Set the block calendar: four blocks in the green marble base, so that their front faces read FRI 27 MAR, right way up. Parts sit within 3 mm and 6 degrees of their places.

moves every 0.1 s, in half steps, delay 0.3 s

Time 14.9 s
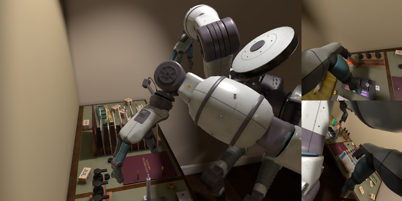C525 R544579511500600499429500430119t521486652i530630654m506630655e557529425 L494603371499600500570500571119t521514652i530370654m506370654e609582333

B500521517
B500517513
B500513510
B500509507
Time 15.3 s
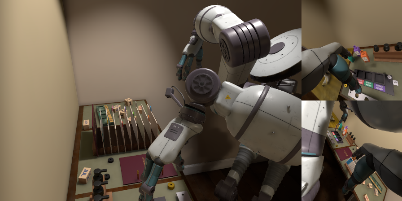C525 R553579496500600500434500425119t521486652i530630654m506630655e571529411 L512603353499600500566500576119t521514652i530370654m506370654e628582323

hold
hold
hold
R499500503 L498498501
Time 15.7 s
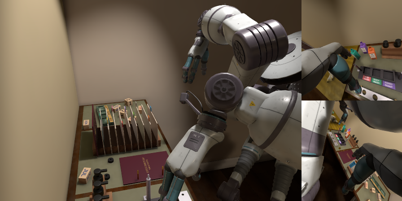C525 R557579489500600499436500423119t521486652i530630654m506630655e578529405 L520603345499600500563500578119t521514652i530370654m506370654e638582318

R503490501e503490503 L502490499e494512500
R506478504499500503500e507476508 L503478501e488520502
R507464508e511458513 L501466502e486514507
R509454514497500503500e513444519 L501456502e489500511
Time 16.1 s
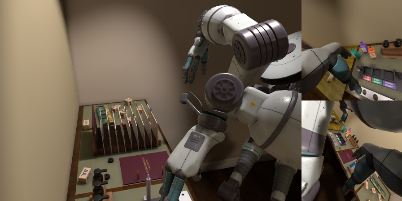C525 R557579490500600499436500423119t521486652i530630654m506630655e578529405 L520603345499600500563500578119t521514652i530370654m506370654e638582318

R513442517495500504500e517434522 L501446502498500501500e488488513
R515434518495500504500e518432525 L501442502e486486514
R514436514494500502500e517436523 L501446502e489482515
R509450512496500501500e513444519 L500456500e493478511
